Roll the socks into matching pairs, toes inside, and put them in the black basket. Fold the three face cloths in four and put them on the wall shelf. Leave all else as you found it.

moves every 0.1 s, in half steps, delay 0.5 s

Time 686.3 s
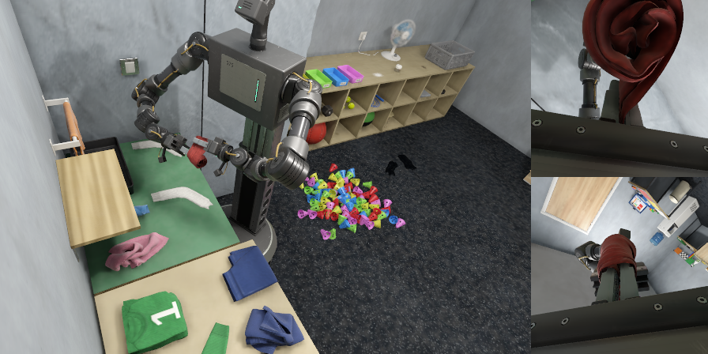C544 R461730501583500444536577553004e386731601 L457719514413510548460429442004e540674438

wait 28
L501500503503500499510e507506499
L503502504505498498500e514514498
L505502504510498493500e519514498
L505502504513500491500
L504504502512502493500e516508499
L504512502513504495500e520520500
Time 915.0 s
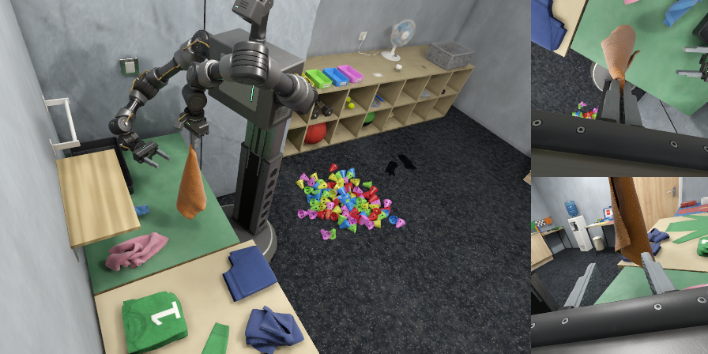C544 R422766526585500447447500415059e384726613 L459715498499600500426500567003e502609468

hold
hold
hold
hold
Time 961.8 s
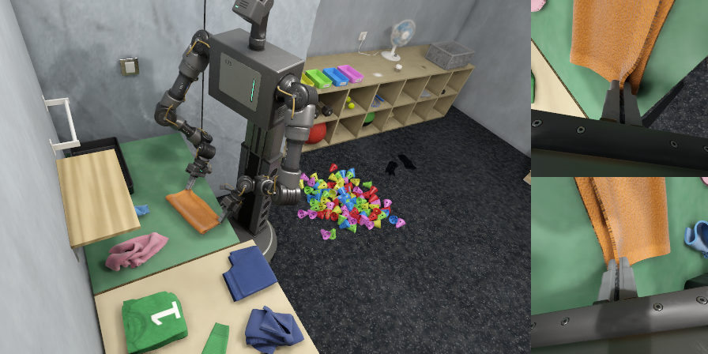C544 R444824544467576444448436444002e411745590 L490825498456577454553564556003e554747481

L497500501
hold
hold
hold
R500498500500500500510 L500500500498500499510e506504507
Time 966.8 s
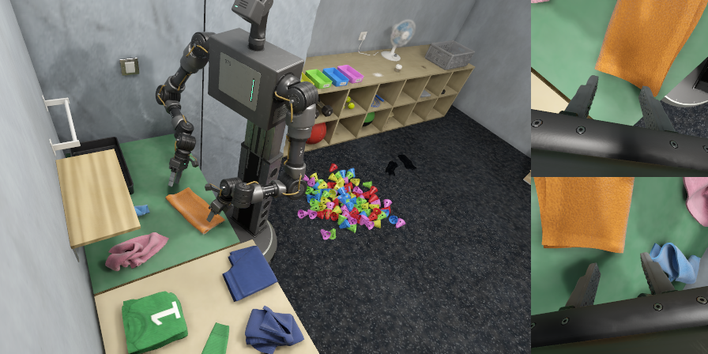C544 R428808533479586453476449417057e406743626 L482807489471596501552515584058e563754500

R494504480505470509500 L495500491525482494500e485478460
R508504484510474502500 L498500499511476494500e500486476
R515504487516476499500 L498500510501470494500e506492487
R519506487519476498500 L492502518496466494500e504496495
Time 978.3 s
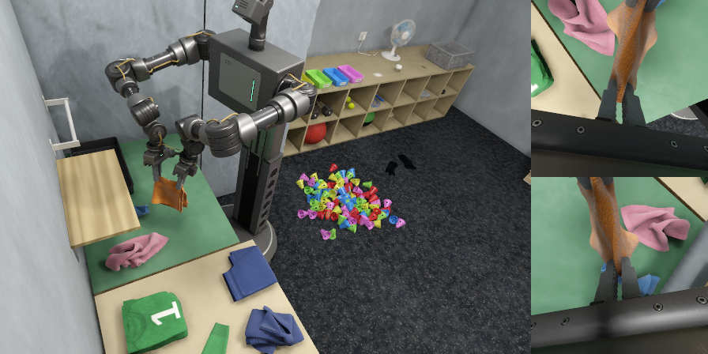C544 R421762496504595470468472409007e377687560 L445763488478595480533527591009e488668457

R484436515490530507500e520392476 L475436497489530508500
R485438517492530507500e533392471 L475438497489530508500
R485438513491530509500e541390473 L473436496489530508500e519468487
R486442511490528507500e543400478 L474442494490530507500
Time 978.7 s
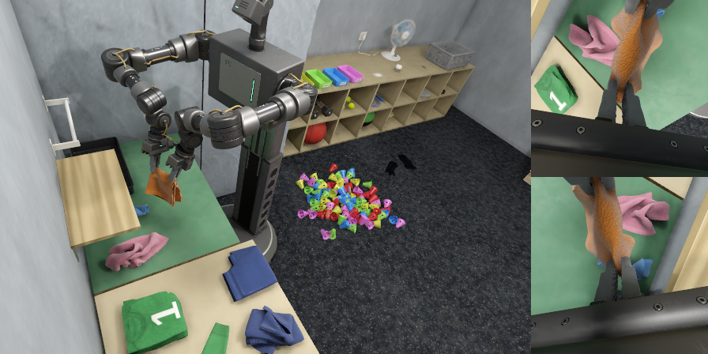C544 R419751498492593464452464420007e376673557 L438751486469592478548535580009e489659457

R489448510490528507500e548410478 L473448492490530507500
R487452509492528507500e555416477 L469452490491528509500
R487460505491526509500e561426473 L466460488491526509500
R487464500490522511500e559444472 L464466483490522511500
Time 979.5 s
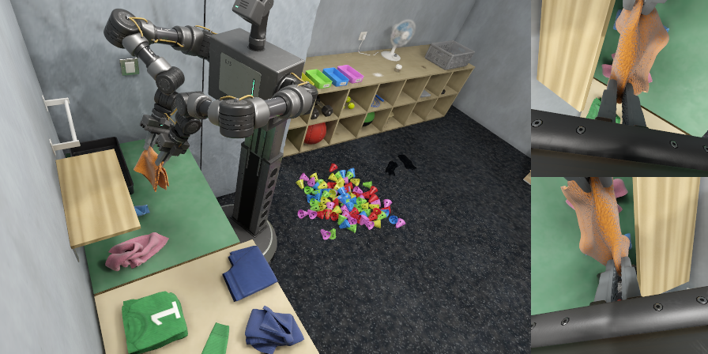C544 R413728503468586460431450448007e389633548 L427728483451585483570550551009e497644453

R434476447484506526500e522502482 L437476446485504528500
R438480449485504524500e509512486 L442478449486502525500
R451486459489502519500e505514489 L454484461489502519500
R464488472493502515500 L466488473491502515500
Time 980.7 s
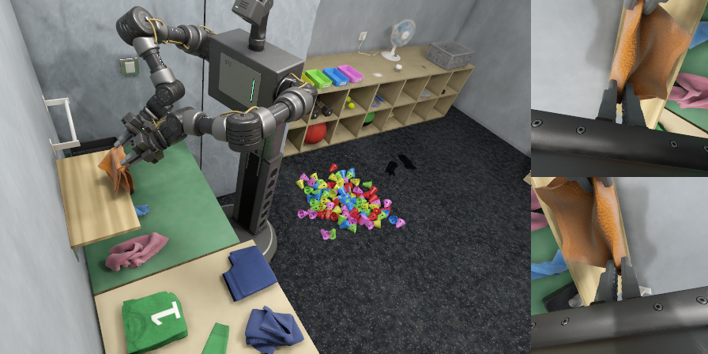C544 R391716486437560450447420471007e405625538 L403717465424560475553580529009e504651446

hold
hold
hold
hold
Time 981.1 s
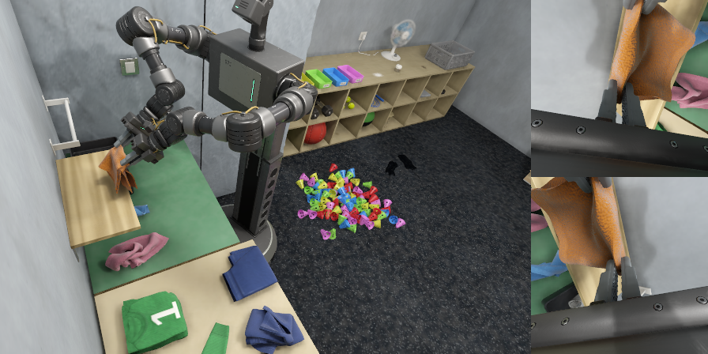C544 R391716486437560450447420471007e405625538 L403717465424560475553580529009e504651446

hold
L500500500499498502500
hold
hold
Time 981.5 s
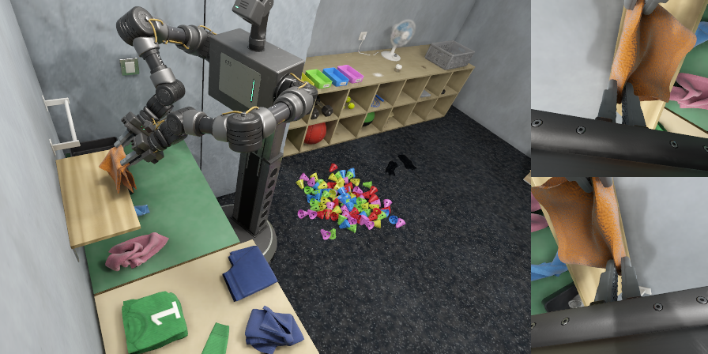C544 R391716486437560450447420471007e405625538 L403716465424560475553580529009e504651446

hold
hold
hold
hold
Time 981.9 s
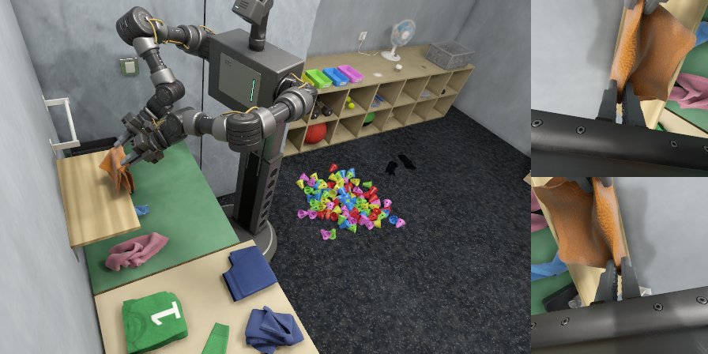C544 R391716486437560450447420471007e405625538 L403717465424560474553580529009e504651446

hold
hold
hold
hold
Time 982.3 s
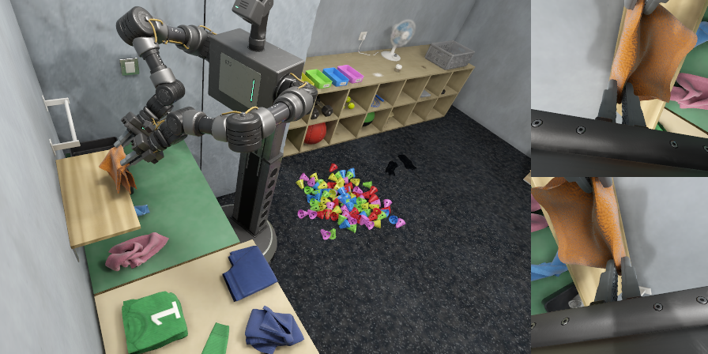C544 R391716486437560450447420471007e405625538 L403717465424560474553580529009e503651446

hold
hold
hold
hold
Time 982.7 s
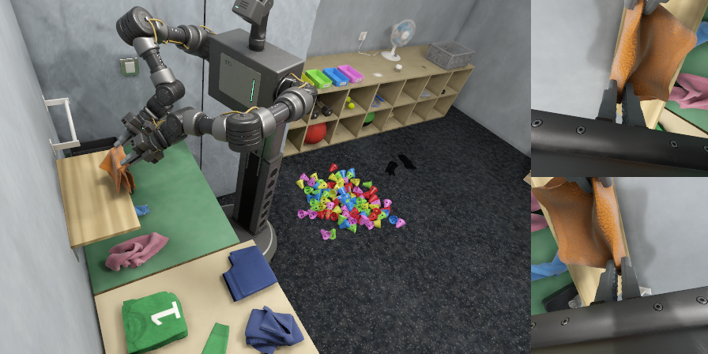C544 R391716486437560450447420471007e405625538 L403717465424560474553580529009e503651446

R497498501 L498496499
R485488495 L485488495
R467480489 L469478490
R451476482 L451476482
R439480478e448504540 L439478478
R433486473e439520542 L433488473
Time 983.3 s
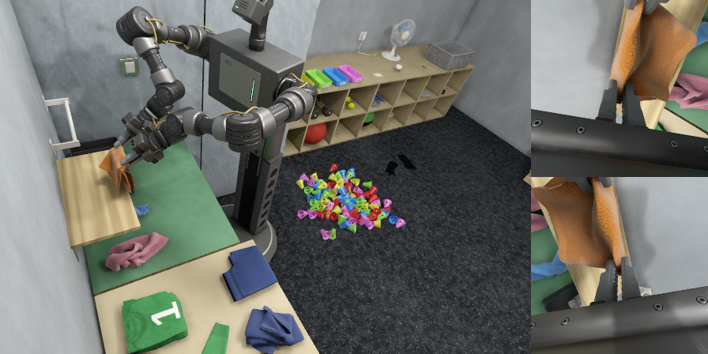C544 R391716486437560450447420471007e405625538 L403717465424560474553580529009e503651446

R432496471499500502500e435538540 L432496471498500504500
R430502470498500504500e442546535 L431502468
R431502468497500505500e447550533 L431502468497500505500
R437500470e459544527 L438500471
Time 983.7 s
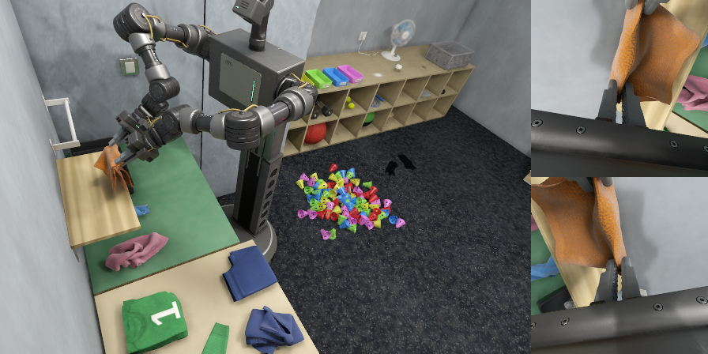C544 R386713484437560450447420471007e400624542 L398713463424560474553580529009e501650448

R447504476496500505500 L449504476496500505500
R462508482 L463508480
R477514487 L475514486497500505500
R487522490498498504500 L485524489
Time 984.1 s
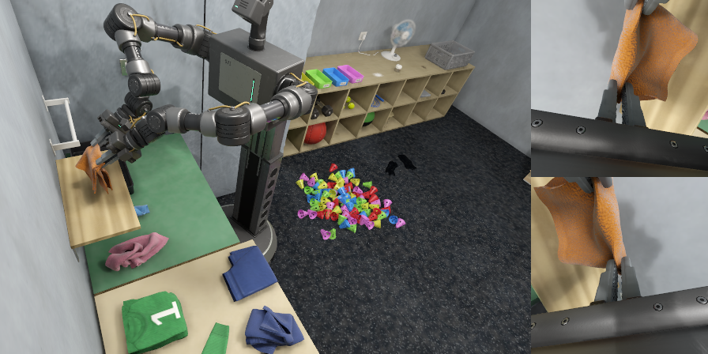C544 R374712479437560450447420471007e388630550 L386712458424559474552580529009e494652453

R491530491 L491530491498500504500
R495530496498500504500 L495528497
R502522501 L501522503498500504500
R515516509498500504500 L515514509e510502487
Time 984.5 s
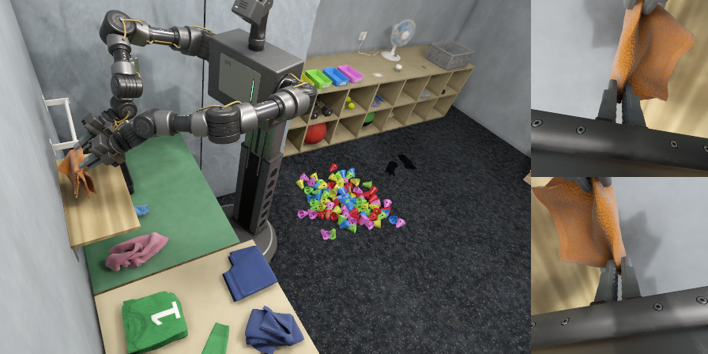C544 R362713474436557449449418472007e382637554 L374713452423557473551582528009e487656459

R528510515 L528510515498500504500
R537506520498500504500 L537508520
R543508522 L542508519498500504500
R541514521498500504500 L541512521498500504500
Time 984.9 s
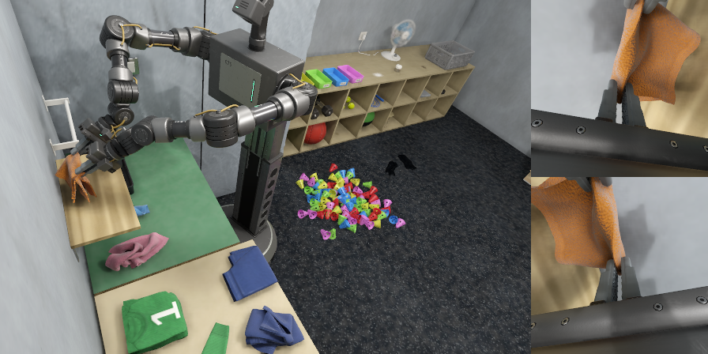C544 R359718472435556448451417473007e381642553 L371719450422556473549583527009e485661460

R539518520e517508477 L539516520
R539522520498500504500e522510473 L538522522496500503500
R538520522e528502469 L538522522
R534518518e524508472 L534520518
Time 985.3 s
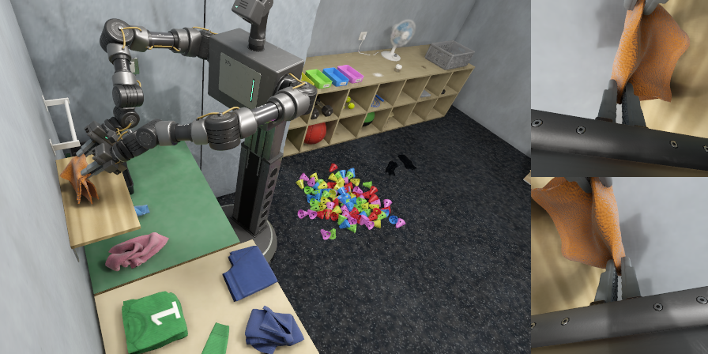C544 R363721474434554448452416473007e382643551 L375721453421554472548584527009e488661457

R523512513499502502500e519508478 L524512511
R512508508e510506489 L513506506499500502500
Re504502495
hold
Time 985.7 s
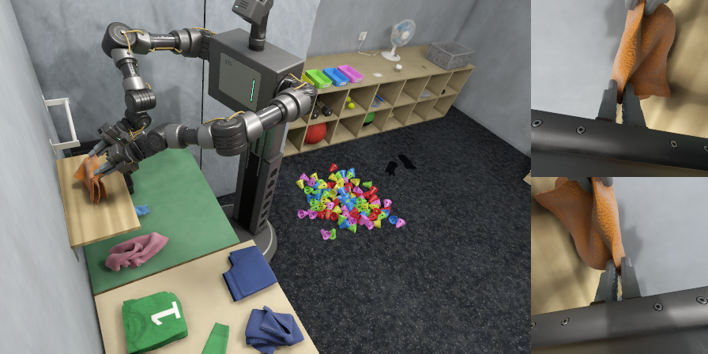C544 R371724478433553447453415474007e385645547 L383724457420553472547585526009e493662453

R500500500499500502500
R500498500
hold
hold
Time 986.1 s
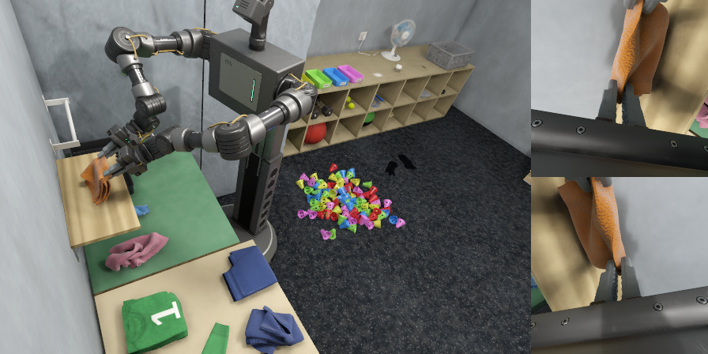C544 R377727481433552447454415475007e389646543 L388727460419552472546585525009e496663451

hold
hold
hold
R506506505 L507504503499500502500
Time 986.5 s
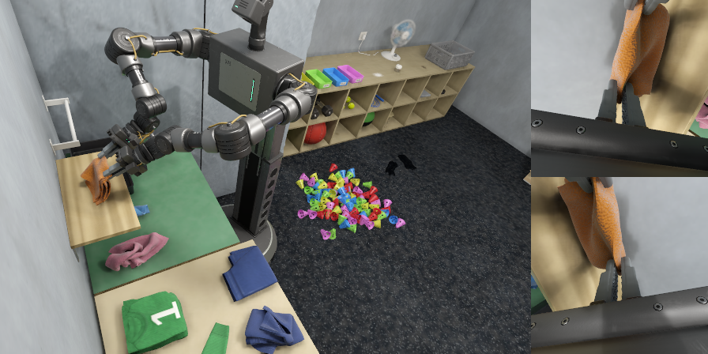C544 R376727481433552447454415475007e389647543 L388728460419552472546585525009e496663451

R515514509 L516512508
R527526513499500502500e529510471 L527524513498500504500
R533532515498500504500e546508458 L532532517
R533534515e556508451 L533536515498500504500
R530534516e554514455 L531534514
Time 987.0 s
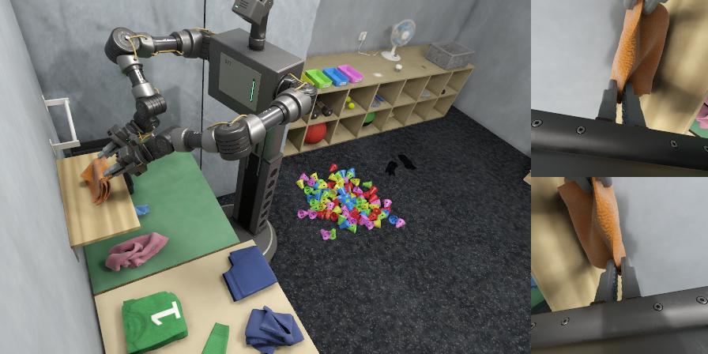C544 R376727481433552447454415475007e389646543 L388727460419552472546585525009e496663451

R525534514499502502500e546520462 L525534514
R520536514e541522468 L520534514499500502500
R516534512499500502500e543522469 L516534512
R515534509e539522474 L515534509
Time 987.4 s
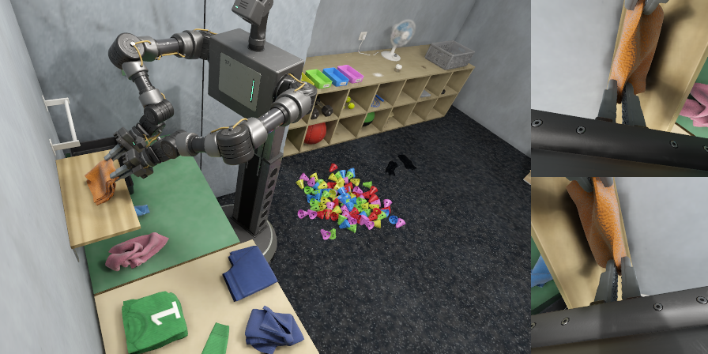C544 R381733484432551447455414475007e394648538 L393733463419551471545586525009e498666449

R513530506 L513532506499500502500
R509528504 L509528504e496512505
R505526504 L505524503e496510505
R501522503 L501520503
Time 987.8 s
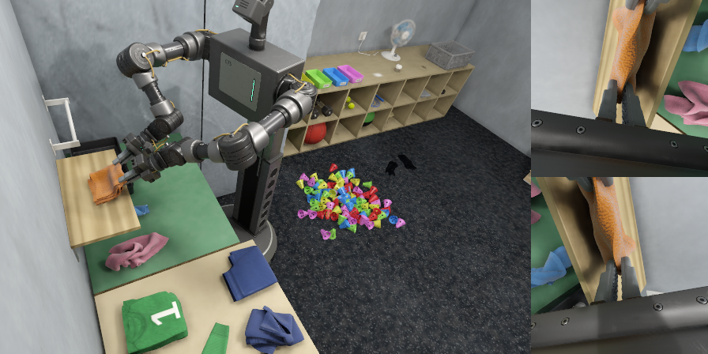C544 R386739486432550447455414476007e403652531 L398739465418550471544586525009e500670448

hold
R500504500 L500504500
hold
hold
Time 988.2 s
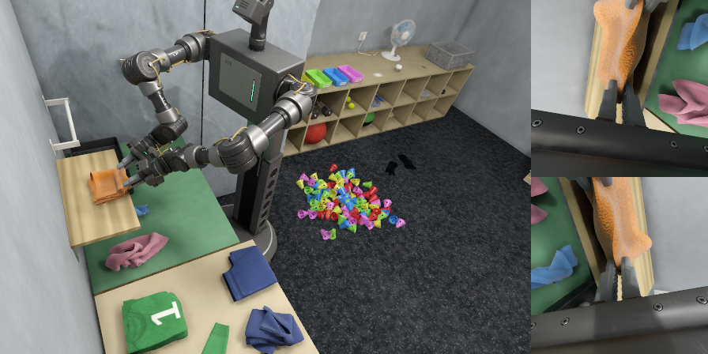C544 R389746488432550446456414476007e408656527 L401746466418550471544587524009e500674448

hold
R496500498499500502500 L496500498
R493500497 L493500497
R487500494 L487500494499500502500
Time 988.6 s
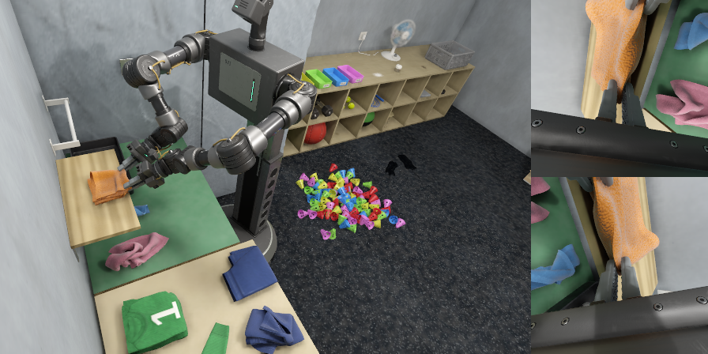C544 R389748488432550446456414476007e408659526 L401748466418550471544587524009e500676449

R484500492499500502500 L484500492498500504500
R478500490 L480500491
R477502487498500504500 L479500488496500503500
R475500486 L477500487
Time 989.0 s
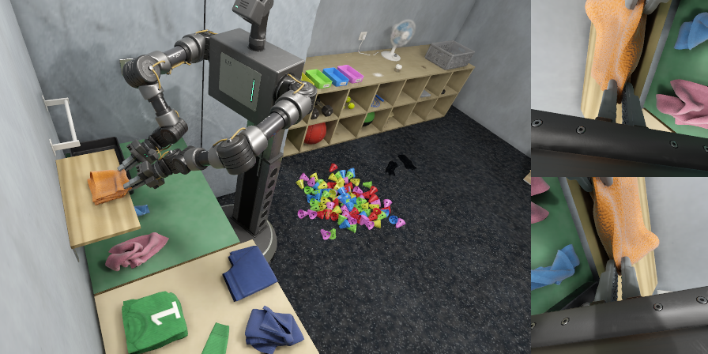C544 R388748488432549446456413476007e409659526 L400748466418550471544587524009e500676449

R477502487e476506513 L477500487498500504500
R478500490499500502500e471508515 L477500487
R482502492e474510512 L480500491
R485500493499500502500e479510512 L485500493499500502500
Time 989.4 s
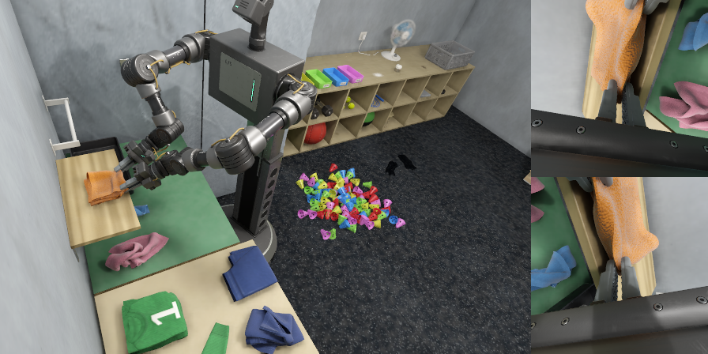C544 R385748486431549446457413476007e406659528 L397748465418548471543587524009e499677450

R491502496e484510510 L491500496
R495500497e489506508
R498500499499500502500
hold
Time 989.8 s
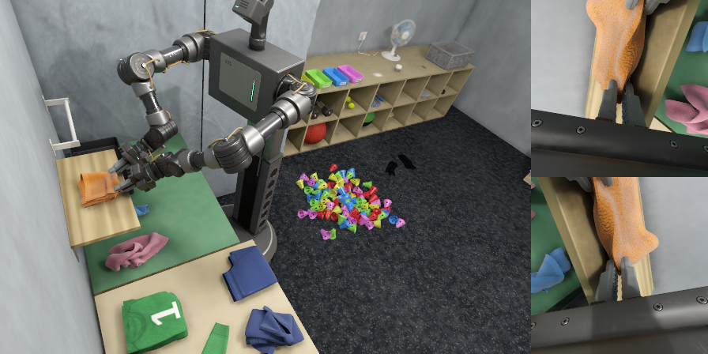C544 R381748484430547446458412477007e402660530 L393748462417547471542588523009e497678452

hold
hold
hold
R498498499500500500507 L498498499500500500510
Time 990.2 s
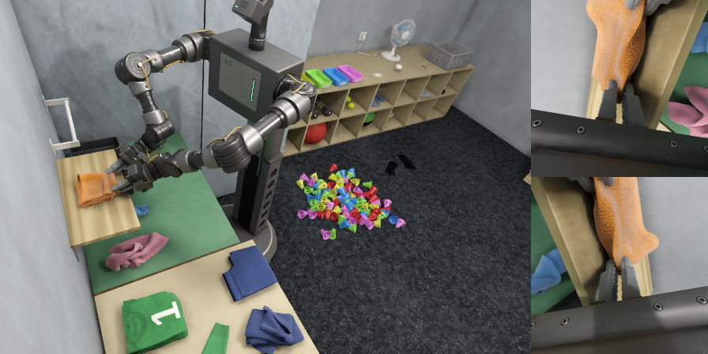C544 R379748483430547446459412477007e399661532 L391748461417547471541588523009e496678453

R498496499500500500514e488504507 L498496499500500500513
R496494498e484506515 L496494498
R495492497498500499510e482502514 L496492498499500502509
R495490497e488496507 L495490497
R496492498500500500500e493496506 L496492498
L498496499
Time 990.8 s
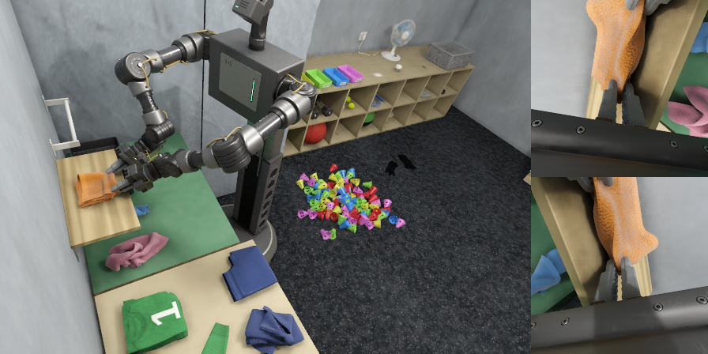C544 R379748483430546446459412477011e399661532 L391748461417547471542588523011e496678453

hold
R505498503 L505498503
R511496505 L510498507
R518498508 L517496510
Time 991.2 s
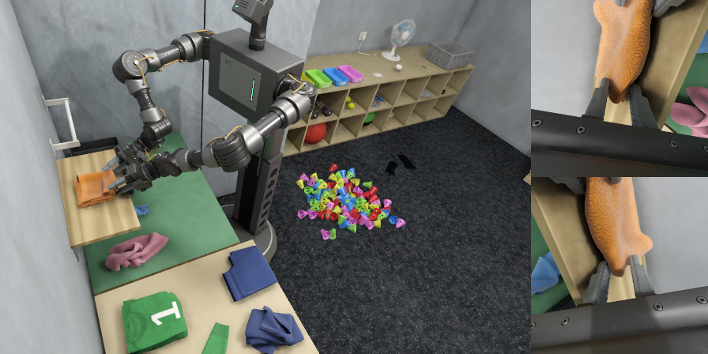C544 R378747482430546445459412478028e396662535 L390747461416546470541588523029e496677452

R523498513 L521498512
R525498514 L524496511e505490494
R521496512e524498482 L522496510
R518486508502500496500e522474482 L519486511502500496500
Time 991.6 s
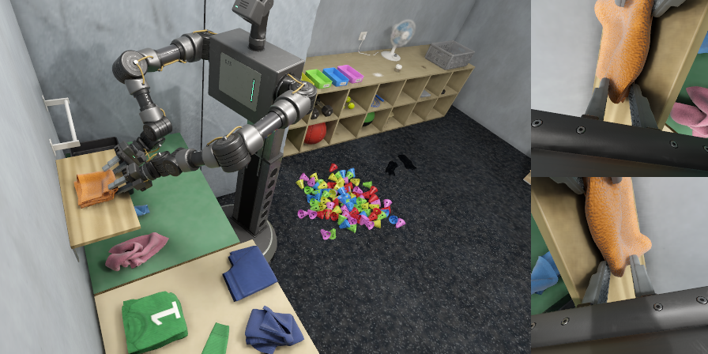C544 R378746482430546446459412477028e396662535 L391746461416546471541588523029e496677452

R516474508503500493500e518448491 L515476509504500491500
R514462509506500487500e500434504 L514462509506500487500
R513456510509500486500e484432519 L514456509507500485500
R509460509509500486500 L512460508507500485500
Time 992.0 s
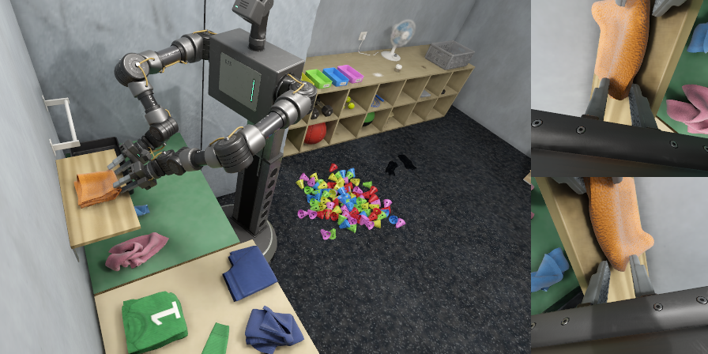C544 R383746485430547446459412477028e398663533 L395746463416546470541588523028e497676451

R509470504507500490500 L506470505506500487500
R504484502503500493500 L504484502
hold
hold
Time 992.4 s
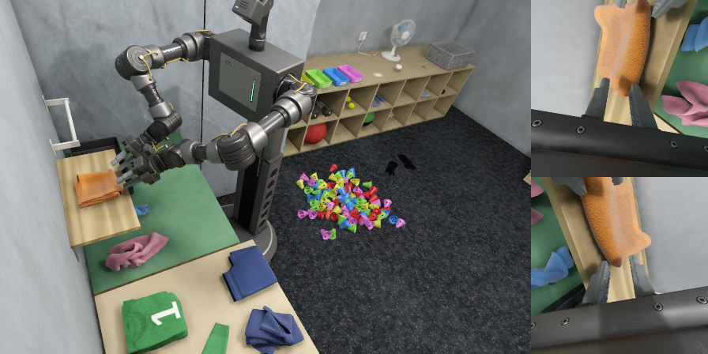C544 R386740486433552447454415475028e401655532 L398740465419552472546585525028e499671449

R501498498 L500500500
hold
hold
hold
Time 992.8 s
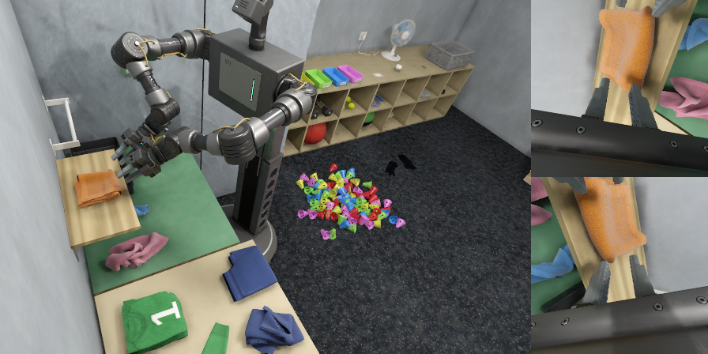C544 R387735488437558449448419472028e397646536 L399735466423558474552581528028e499665448

L499500502
hold
hold
hold
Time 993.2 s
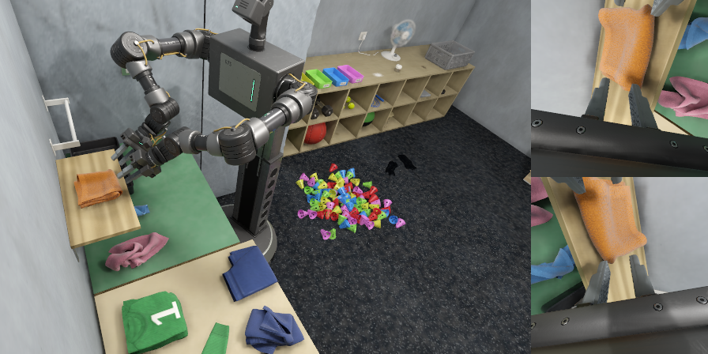C544 R387735487437558449448419472028e397646536 L399735466423558474552581528028e500665448

R503502504502498501500 L504500500502500501500
R504506506504496502500 L509500500504500500500
R508514511507492503500 L517502497507502499500
R513518515510490507500 L522502495510502498503
R518526522515484509500 L530504492512504497500
R522530524518482508500 L537504491514504498500
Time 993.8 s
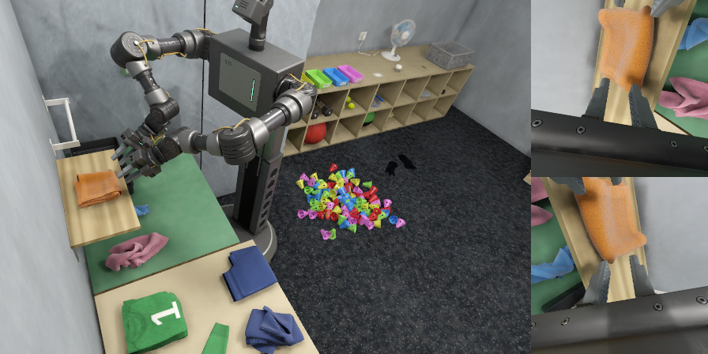C544 R387735487437558449448419472028e397646536 L399735466423558474552581528028e499665448

R522536528520478509500 L543506489517504497500
R524538529522476510500 L546506491519506498500
R525544532525474512500 L550506492521506497500
R527546532527474513500e516526485 L555508490524506496500
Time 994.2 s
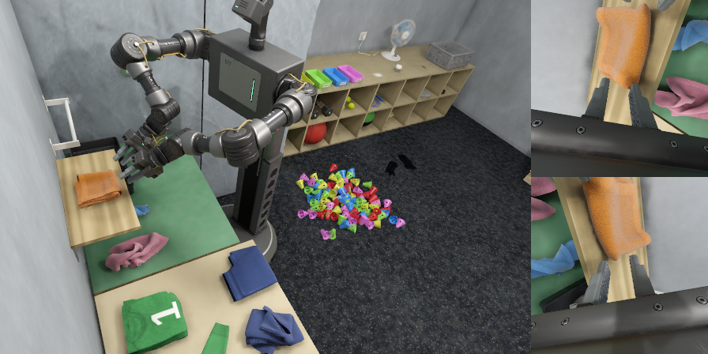C544 R389737489438559449452419466028e397647535 L402736465423560477552579531029e503665446

R529548533526472514500e522530482 L557508491524506496500
R529550533526472514500 L559508492524506496500
R528552531527472513500 L562508496524508496500e565496479
R525552527525474512500 L559508497524508496503e563500483
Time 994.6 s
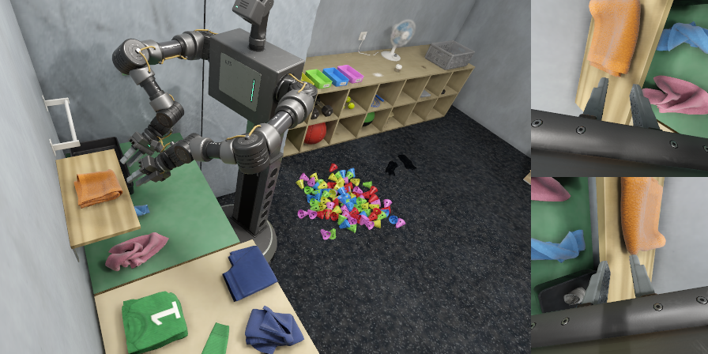C544 R393744494441562448463422449028e398651534 L410737463424563486555574538031e512666441

R521552525525474512500 L558508498524508496500e565502484
R523552522524474511500 L557508500524506496500
R518552517521478512500 L558508503524506496500
R518550513520480514500 L558510507524506496500
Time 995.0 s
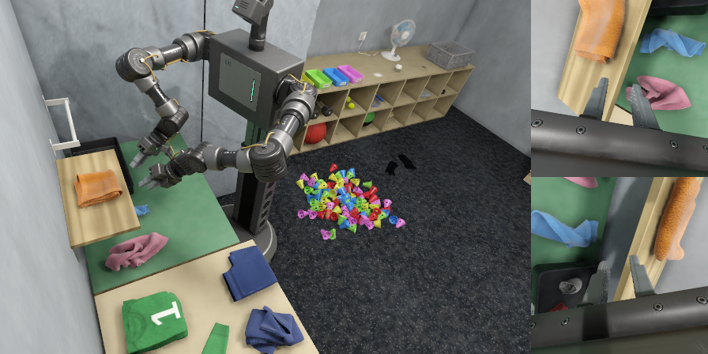C544 R398752500445565449480429432028e402658531 L420738462425566498558567546031e525667435

R517556510519480516500e512560499 L563516512527508495500
R515564507520480518500e513570501 L572520516529508494500
R513572506519480520500e516578503 L580526522531508495503
R515578507521478521500e517586510 L587532527534510494500
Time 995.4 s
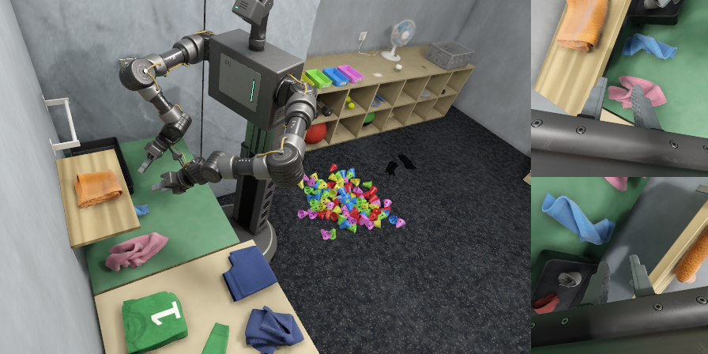C544 R403764506449570451502444417028e404665529 L433740461428567514563556554034e538667432

R515578505521478521500e510590522 L590534529534510494500
R515582505521480521500e508596530 L594536531534510494500
R514582504519480520500e510588531 L593536532533510496500
R511580505518480519500e514580531 L591536531534510494503
